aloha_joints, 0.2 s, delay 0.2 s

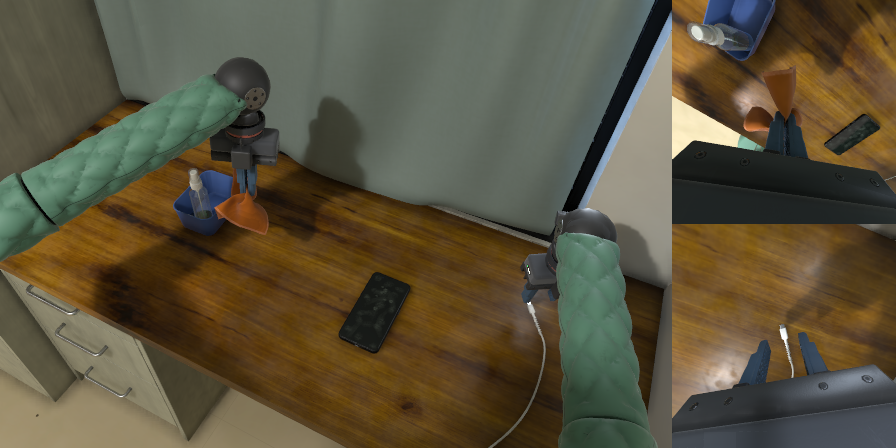R joints 50 16 -37 45 40 -75 -20, 1021 -269 793, 15 9 -98, 53 -85 0, 40. L joints 47 28 -40 77 47 -105 51, 894 276 934, -8 3 -100, 40 -92 -5, 4. Torso joints 845. Camera 311 -197 1638, 60 30 -74, 46 -89 1
[0.814, 0.484, -0.706, 1.337, 0.825, -1.839, 0.892, 0.03, 0.867, 0.282, -0.640, 0.790, 0.702, -1.317, -0.353, 0.36, 0.845]

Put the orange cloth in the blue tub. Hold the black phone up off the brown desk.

[0.959, 0.438, -0.684, 1.090, 0.804, -1.869, 0.927, 0.00, 0.867, 0.282, -0.640, 0.792, 0.702, -1.316, -0.352, 0.36, 0.846]
